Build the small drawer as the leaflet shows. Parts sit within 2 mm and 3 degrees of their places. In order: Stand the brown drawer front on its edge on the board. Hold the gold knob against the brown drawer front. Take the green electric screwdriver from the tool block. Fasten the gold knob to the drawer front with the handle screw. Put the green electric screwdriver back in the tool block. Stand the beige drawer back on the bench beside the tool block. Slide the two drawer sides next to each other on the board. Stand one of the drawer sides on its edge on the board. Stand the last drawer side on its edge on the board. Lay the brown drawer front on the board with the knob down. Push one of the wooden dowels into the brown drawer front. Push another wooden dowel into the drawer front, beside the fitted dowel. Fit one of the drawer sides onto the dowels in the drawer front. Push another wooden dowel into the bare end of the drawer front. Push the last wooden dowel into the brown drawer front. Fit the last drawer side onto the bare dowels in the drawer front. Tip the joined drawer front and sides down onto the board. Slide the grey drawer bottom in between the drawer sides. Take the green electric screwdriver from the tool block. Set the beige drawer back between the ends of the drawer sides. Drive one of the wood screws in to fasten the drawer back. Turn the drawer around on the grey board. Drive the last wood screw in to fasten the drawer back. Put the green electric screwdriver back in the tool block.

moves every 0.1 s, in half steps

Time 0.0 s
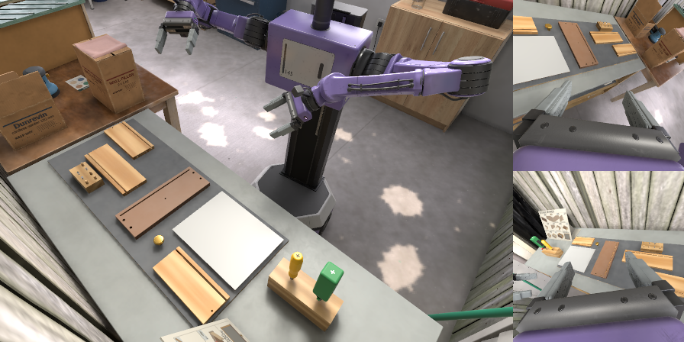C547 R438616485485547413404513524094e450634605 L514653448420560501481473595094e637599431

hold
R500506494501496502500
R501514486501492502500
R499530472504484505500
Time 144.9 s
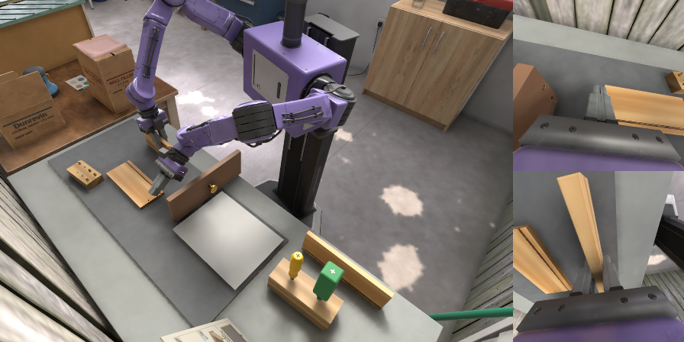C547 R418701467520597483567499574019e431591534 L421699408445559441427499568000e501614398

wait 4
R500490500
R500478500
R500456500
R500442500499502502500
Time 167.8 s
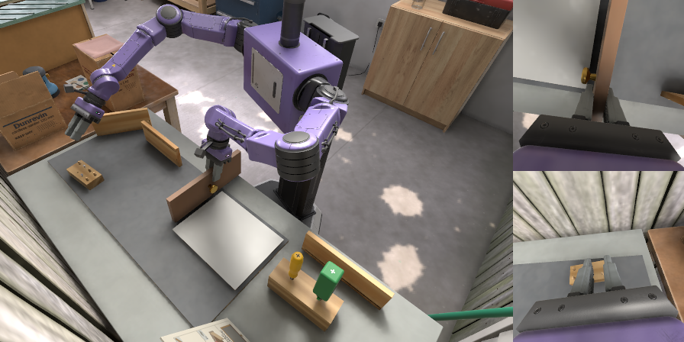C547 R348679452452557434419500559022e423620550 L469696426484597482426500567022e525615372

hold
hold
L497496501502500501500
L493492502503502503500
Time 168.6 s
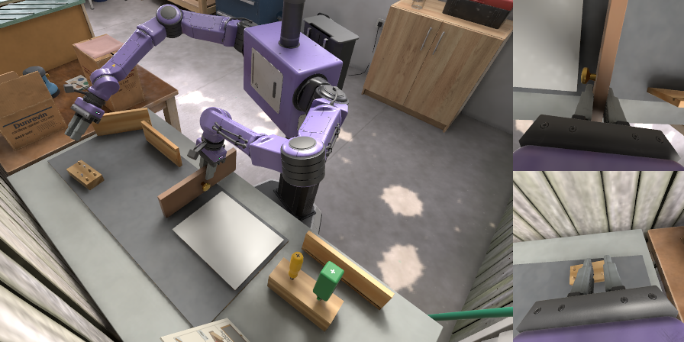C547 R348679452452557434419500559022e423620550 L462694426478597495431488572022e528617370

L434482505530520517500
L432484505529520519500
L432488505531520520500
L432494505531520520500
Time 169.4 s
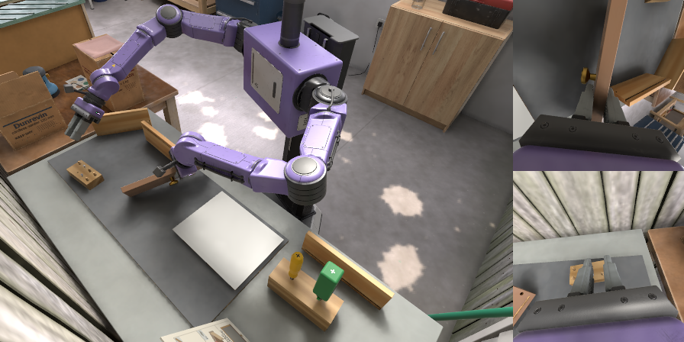C547 R347679452452557434419500559022e423619550 L437693428463583541459446573022e531630368

L446512501532520518500
L453514500532520518500
L465518498531520520500
L474522497531520520500
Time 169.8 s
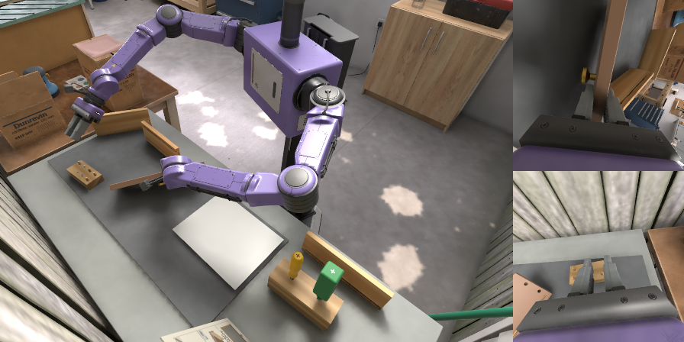C547 R347679452452557434419500559022e423619550 L430696429462571559473430567022e529640370

L485526494532518518500
L493526495530518517500
L500524496525514514500
L500518496517510511500
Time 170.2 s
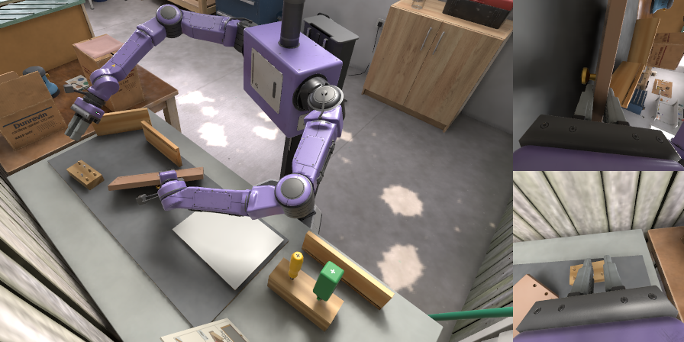C547 R347679452452557434419500559022e423620550 L428702427464553576490416553022e528651372

L501512498511506506500
L500506500505502504500
L502502501
hold
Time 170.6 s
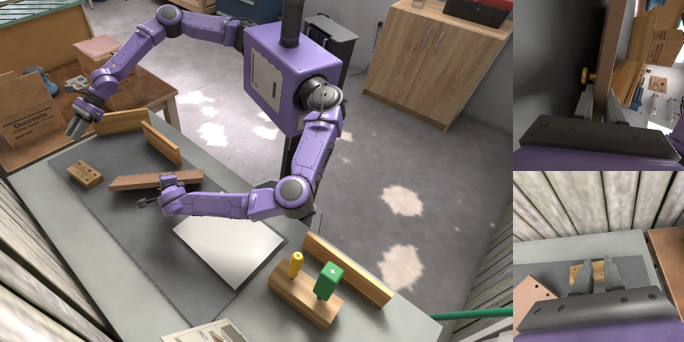C547 R347679452452557434419500559022e423620550 L428703427464550579492414551022e528654374

hold
hold
R502514501
R501530503 L500500500500500500511
R501554503
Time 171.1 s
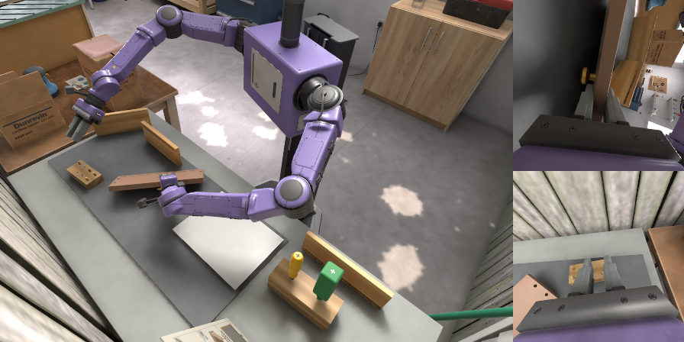C547 R348682452452557434419500559022e423620550 L428703427464550579492414551024e528654374

R499568502 L500498500500500500516
R499566502 L503498497
R499552502 L505496491
R500528500 L510488478
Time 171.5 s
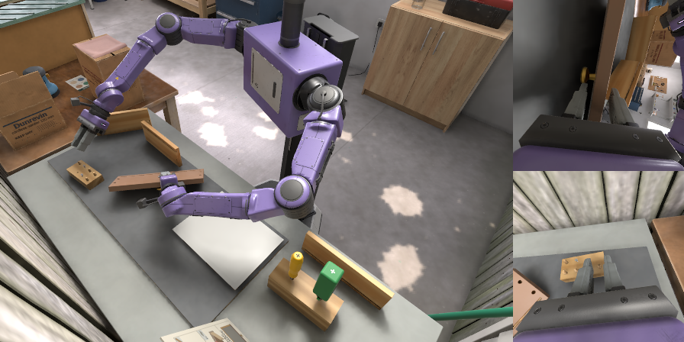C547 R348692452452557434419500559022e422626548 L428703427464550579492414551040e529653373

L517478466
L522468453
R502498501 L527464446
L521460448499504504500
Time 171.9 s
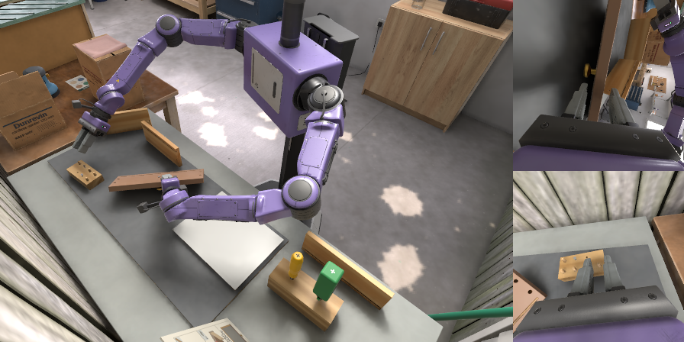C547 R348695452452557434419500559022e422627547 L432698419464550578492414551040e533650371

L514458456495508509500
L500458477492514516500
L488460493488518521497
L478462509484522526500
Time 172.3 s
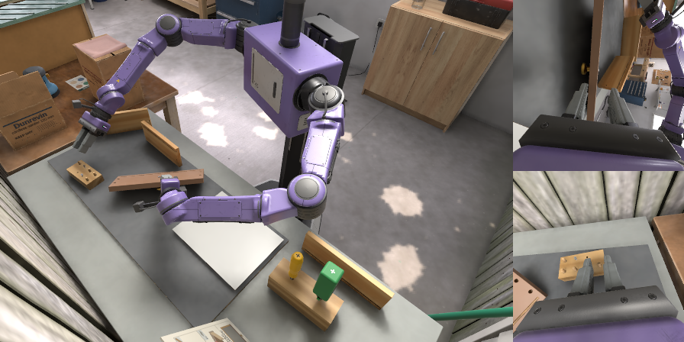C547 R348695452452557434419500559022e422627547 L432690413465551579503417555037e534647369

L473464516483524528492
L471470519483524530500
L470478519483524530493
L469488520480524531500
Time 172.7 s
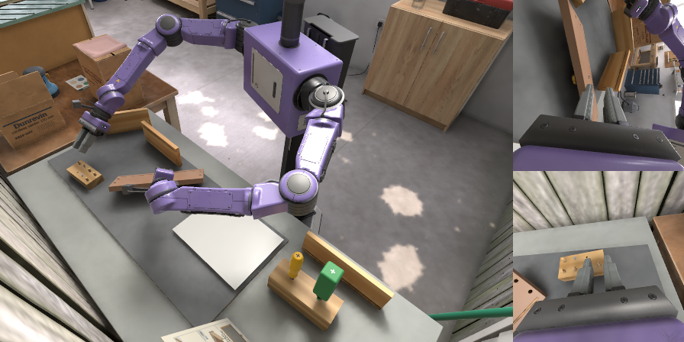C547 R348695452452557434419500559022e422627547 L427685416467553578527426562022e529645371

L469496520483524530492
L470500519483524530500
L470500517483524530494
L471500519480526531500
